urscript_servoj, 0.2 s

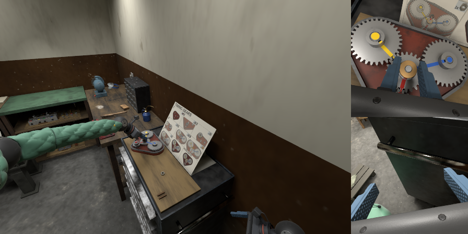R joints -17 28 -2 128 68 -66 128, 515 -202 9, 35 74 -57, 92 -40 4, 110. L joints 76 43 -94 72 -73 36 -34, 1009 270 87, 43 -51 -74, -77 -64 0, 29. Torso joints 905. Base. Camera 153 7 730, 87 5 -49, 6 -100 0
servoj([-0.2995, 0.4926, -0.0265, 2.2272, 1.1799, -1.1606, 2.2260]) # right
rq_move(0) # right
servoj([1.3276, 0.7502, -1.6426, 1.2555, -1.2742, 0.6199, -0.5933]) # left
rq_move(189) # left
set_torso([0.905])
set_base([0.000, 0.000, 0.0000])

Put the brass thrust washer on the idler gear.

servoj([1.3203, 0.7474, -1.6398, 1.2483, -1.2713, 0.6173, -0.6014]) # left
rq_move(254) # left
